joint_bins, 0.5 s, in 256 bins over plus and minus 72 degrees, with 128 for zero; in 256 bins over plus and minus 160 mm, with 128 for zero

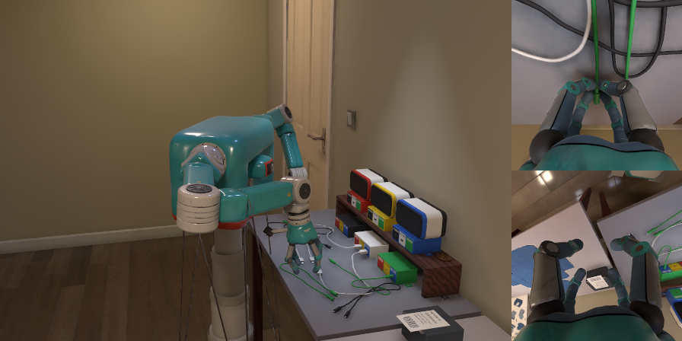R joints 43 84 -45 135 79 -81 10, 348 -332 215, 16 2 -99, 62 78 12, 55, tips 0 -34 123, 34 0 123, 0 34 123, -34 0 123. L joints 1 96 -62 130 45 -49 132, 142 477 14, -6 9 -99, -26 -96 -8, 14, tips 0 11 123, 10 0 124, 0 -16 124, -16 0 124. Torso joints 507. Base. Camera 570 -1513 816, -28 92 -27, 96 29 -1

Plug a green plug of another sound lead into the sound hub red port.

128 128 128 128 128 128 128 112 128 128 128 128 128 128 128 128 128 128 128 128 128 128 128 128 128 128 128 0 128 107 113 104 128 104 128 157 104 158 128 104 128 128 128 128
